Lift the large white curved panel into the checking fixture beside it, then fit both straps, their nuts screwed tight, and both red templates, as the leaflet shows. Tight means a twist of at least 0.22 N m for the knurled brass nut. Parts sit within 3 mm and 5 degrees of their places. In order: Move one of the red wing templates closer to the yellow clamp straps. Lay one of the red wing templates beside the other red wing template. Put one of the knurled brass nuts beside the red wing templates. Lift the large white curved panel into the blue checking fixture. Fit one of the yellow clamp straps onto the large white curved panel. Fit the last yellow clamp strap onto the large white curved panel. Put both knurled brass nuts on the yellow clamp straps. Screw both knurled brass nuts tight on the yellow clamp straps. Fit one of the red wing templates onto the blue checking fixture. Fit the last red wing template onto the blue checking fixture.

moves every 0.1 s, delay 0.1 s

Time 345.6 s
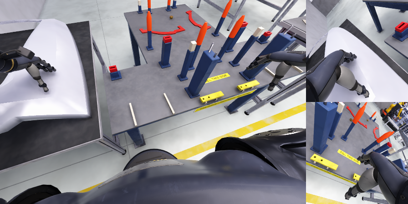C558 R608582329500600500478500598096t515488623i521606624m504606625r487607622l472604602e603482248 L387588335500600500522500402096t515512623i521394624m504394625r487393622l472396602e371582246 E487559

hold
R500498500 L500498500
R500494500e500495500 L500494500e500495500
R500489500e501489500 L500489500e500489500
R500484500e501483501 L500484500e500483499
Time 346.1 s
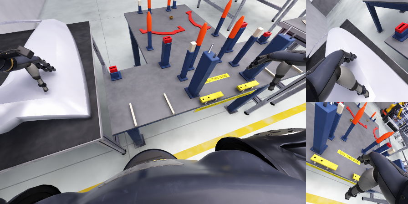C558 R608582329500600500478500598096t515488623i521606624m504606625r487607622l472604602e603482248 L387588335500600500522500402096t515512623i521394624m504394625r487393622l472396602e371582246 E487559

R500480500e500480500 L500480500e500480500
R500475500e497477499 L500475500e500478501
R500474500e497477499 L500474500e500477502
R500476500e498478499 L500476499e500478501
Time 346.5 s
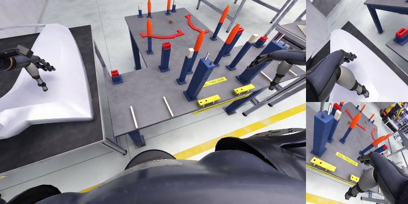C558 R608580329500600500478500598096t515488623i521606624m504606625r487607622l472604602e602481248 L387587335500600500522500402096t515512623i521394624m504394625r487393622l472396602e371582247 E487559

R500480500e500480500 L500480499e500480500
R500481500e500480500 L500481500e500480500
R500480500e500480500 L500480500e500480500
R500480499e500480500 L500480500e500480500
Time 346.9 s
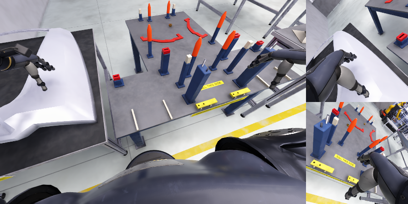C558 R608580329500600500478500598096t515488623i521606624m504606625r487607622l472604602e601481248 L387587335500600500522500402096t515512623i521394624m504394625r487393622l472396602e371582247 E487559

R500480499e500480500 L500480500e500480500
R500481500e501480500 L500481500e500480500
R500480500e501480500 L500480500e500480500
R500479500e500479500 L500479500e500479500
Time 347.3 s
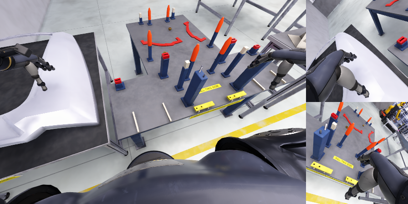C558 R608580329500600500478500598096t515488623i521606624m504606625r487607622l472604602e602481248 L387587335500600500522500402096t515512623i521394624m504394625r487393622l472396602e371582247 E487559

R500479500e500479500 L500479500e500479500
R500480500e501480501 L500480500e500479499
R500480500e501480500 L500480500e500479499
R500479500e500479500 L500479500e500479500
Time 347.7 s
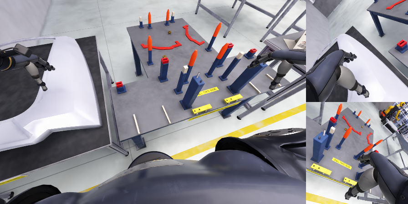C558 R608581329500600500478500598096t515488623i521606624m504606625r487607622l472604602e602481248 L387587335500600500522500402096t515512623i521394624m504394625r487393622l472396602e371582247 E487559

R500479500e500479500 L500479500e500479500
R500480500e500479500 L500479500e500480500
R500482500e501481501 L500481499e500481499
R500485500e503483501 L500485500e500482498
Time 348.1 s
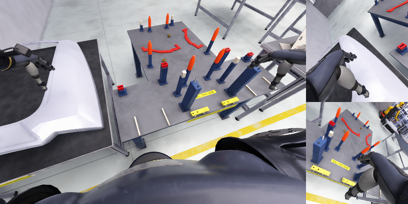C558 R608581329500600500478500598096t515488623i521606624m504606625r487607622l472604602e602481248 L387587335500600500522500402096t515512623i521394624m504394625r487393622l472396602e371582247 E487559

R500490500e504487501 L500490500e500487497
hold
hold
R500499500
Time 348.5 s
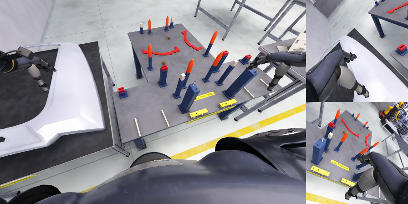C558 R608583329500600500478500598096t515488623i521606624m504606625r487607622l472604602e603482249 L387589335500600500522500402096t515512623i521394624m504394625r487393622l472396602e371583246 E487559

hold
hold
R482492512501494501500t500503501i500497501m500497500r500497500l500498501 L505480499502511500500t500497501i500503501m500503500r500503500l500502501
R463486524501489501500t500507502i500496501m500498500r500494500l500496502 L510461498503523499500t500491501i500509501m500509500r500509500l500507504
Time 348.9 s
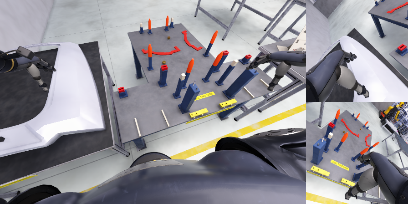C558 R605581332499600501475499597096t515488623i521605624m504606625r487606622l472604603e602482250 L388585335500600501516501401096t515512623i521395624m504394625r487394622l472396603e370582247 E487559

R455484529501487501500t500503501i500498501m500497500r500497500l500498501e496497518 L510457498504527499500t500488501i500511501m500512500r500512500l500508504
R454483530502486501500t500505500i500494500m500495500r500495500l500496502e502503516 L508462498504527499500t500487500i500512500m500512500r500512500l500507503
R455483530502486502500t500504500m500495500r500495500l500496502e506506517 L510460497504527500500t500489500i500511500m500512500r500512500l501508503
R456483529502487502500t500504500i500495500m500495500l500495503e508509519 L511458497504525500500t500495500i500503500m500502500r500506500
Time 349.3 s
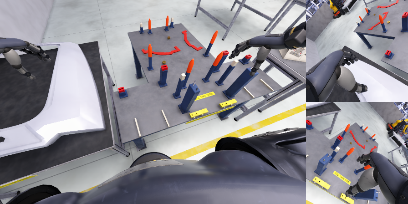C558 R586574344498600502455497589089t515495625i521597625m504600625r488599622l472599605e602482258 L392567334502600506475507403072t515496624i521410626m504409625r488409622l472406607e370575252 E487559

R457483529502487502500t500504500i500495500m500495500r500495500l500495502e509511522 L507473499502515500500t501481500i500510500m500506500r500505500l500506502
R456483529502487502500t500504500i500495500m500495500r500495500l501494503e508512525 L503491500t500495500i500501500m500501500
R455483529503487501500t500504500i500495500m500495500r500495500l501498501e503510529 Lt501484499i500508500m500506500
R455483529503487501500t500504500i500495500m500492500r500495500l500494502e497507532 Lt499507500i500498500m500501500
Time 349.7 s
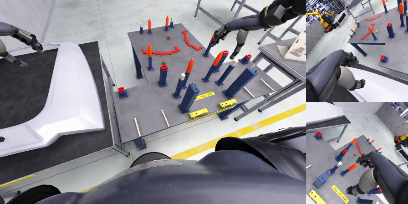C558 R566566357496600504439494579078t515500625i521592625m504594625r488593622l472593608e603486269 L394560333503600508462508408055t516485625i521416626m504413625r488414622l472412609e370572256 E487559

R455483529502487502500t500504500i500495500m500495500r500495500e496510534 Lm500501500
R459485527502488502500t500504500i500495500m500495500r500495500l500496501e494511533
R476491517502492501500t500504500m500496500r500496500
R492497506t500504500
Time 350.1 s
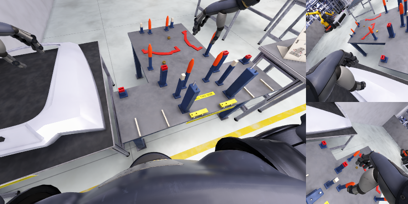C559 R550561368494600505426492567067t515505625i521586625m504587625r488587622l472588609e601489282 L394561333503600508462508408062t515491625i521415626m504415625r488414622l472412609e370572256 E487559

Rt500506500i500496500
R501499498t500515500i500492500m500496500
Rt500503500i500498500m500499500
Rt500497500i500503500m500501500
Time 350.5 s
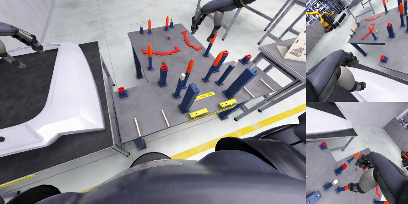C558 R550560368494600506426491567052t515516625i521580625m504584625r488586622l472588609e601489282 L394560334503600508462509408062t515491625i521415626m504415625r488414622l472412609e370572256 E487559

Rm500502500 L499501501
Ri500503500 L499500501
hold
Rt500499500
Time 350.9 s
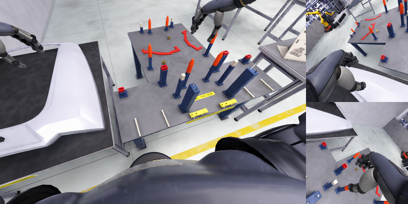C558 R550560368494600506426491567062t515509625i521585625m504585625r488586622l472588609e601489282 L394561334503600508463508408062t515491625i521415626m504415625r488414622l472412609e370572256 E487559

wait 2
R500499500
R500497501501501502500
R500493501502501504500
R500488502504502506500e506501493
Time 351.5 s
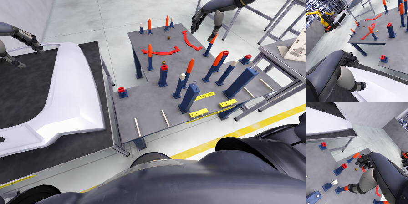C558 R550559369492599507427489568062t515508625i521585625m504585625r488586622l472588609e603490281 L394561334503600508462508408062t515491625i521415626m504415625r488414622l472412609e370572256 E487559

R500483504506504508500e506500490
R501478505507505510500e509502487
R503474505508506513500e513504485
R505470506510508515500e515506482
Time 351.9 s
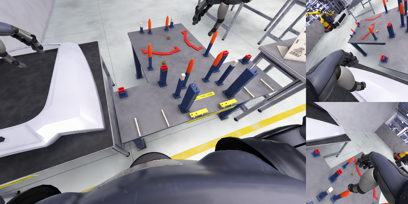C558 R550551371479596517434473570062t515508625i521585625m504586625r488586622l472588609e606490276 L394560334503600508462508408062t515491625i521415626m504415625r488414622l472412609e370572256 E487559

R509466506511510516500e516508480
R512464506511511517500e518510479
R516462505510513518500e519513479
R521463504510514519500e519516478
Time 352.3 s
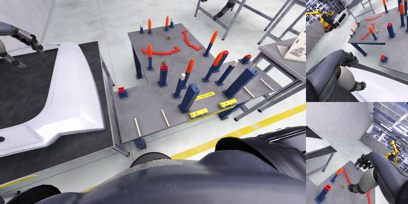C558 R553536374461584537455447572062t515508625i521585625m504586625r488586622l472588609e614495267 L394561334503600508462508408062t515491625i521415626m504415625r488414622l472412609e370572256 E487559

R525465503509516520500e519518479
R528470502506517520500e519521480
R529476499503516520500
R528484497500516520500
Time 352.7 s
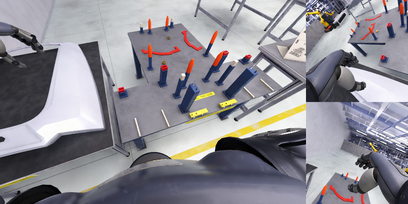C558 R564520376450565557491431572062t515508625i521585625m504586625r488586622l472588609e622504258 L394560334503600508462509408062t515491625i521415626m504415625r488414622l472412609e370572256 E487559

R525492495496515519500e517528487
R519501492492512518500e517531490
R512511490488508517500e515532494
R506519490486505513500e513534499
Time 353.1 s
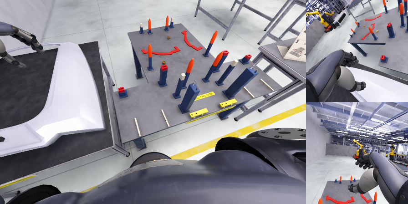C558 R574518373445555563526439575062t515508625i521585625m504586625r488586622l472588609e629517253 L394561334503600508462508408062t515491625i521415626m504415625r488414622l472412609e370572256 E487559

R502528493485501506500e512539507
R500536500485498496500e510541517
R498540506487494487500e506540526
R495541509490490482500e502538531
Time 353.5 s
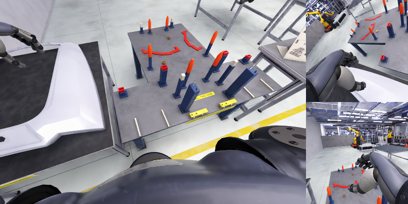C558 R575532371443565551528458586062t515508625i521585625m504586625r488586622l472588609e633535260 L394560334503600508462509408062t515491625i521415626m504415625r488414622l472412609e370572256 E487559

R489538509492487481500e498532534
R483533506492484480500e494526535
R479530502493481480500
R476525500495479481500e489518534 Le500501500
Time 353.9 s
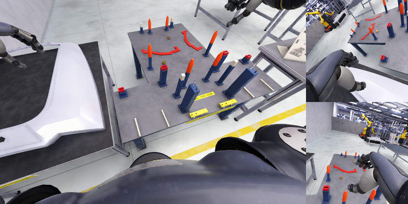C558 R570549373456585530497466594062t515508625i521585625m504586625r488586622l472588609e631547275 L394561334503600508462508408062t515491625i521415626m504415625r488414622l472412609e370572256 E487559

R475520499496478482500e488514533
R475516497497478483500e487508531
R477513495498479484500
R479509494499480486500
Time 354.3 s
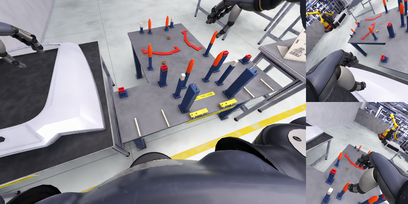C558 R560558372474596512459477588062t515508625i521585625m504586625r488586622l472588609e625551288 L394561334503600508463508408062t515491625i521415626m504415625r488414622l472412609e370572256 E487559

R481506495500482488500
R484504495500484490500e489499518
R487503496500486492500e491496514
R491502496500489494500
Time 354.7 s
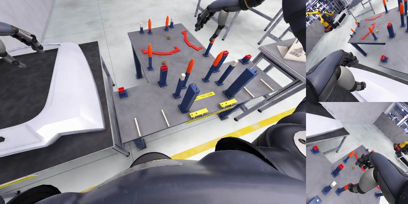C558 R552560370488599507434487574062t515508625i521585625m504586625r488586622l472588609e621551296 L394560334503600508463508408062t515491625i521415626m504415625r488414622l472412609e370572256 E487559

R494501497500493496500
R496500498500496497500
hold
R500500500
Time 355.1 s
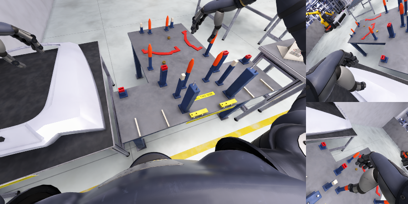C558 R550561369494600506426491567062t515508625i521585625m504586625r488586622l472588609e619551299 L394560334503600508462508408062t515491625i521415626m504415625r488414622l472412609e370572256 E487559

hold
hold
E508497
E530487
E563474
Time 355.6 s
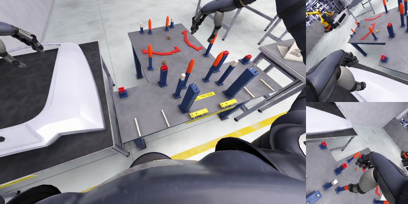C558 R552561368494600506428491569062t515508625i521585625m504586625r488586622l472588609e620551296 L396561335503600508461508408062t515491625i521415626m504415625r488414622l472412609e370572258 E488558

E596460
E619450
E629446
E622449
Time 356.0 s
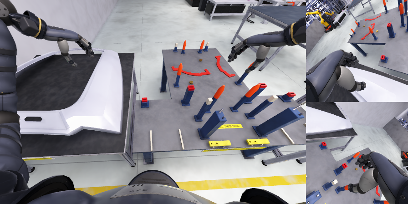C548 R602564332497600508461491592062t515508625i521585625m504586625r488586622l472588609e635554240 L445564365506600506428508432062t515491625i521415626m504415625r488414622l472412609e391575305 E511549

E601458
E566472
hold
hold
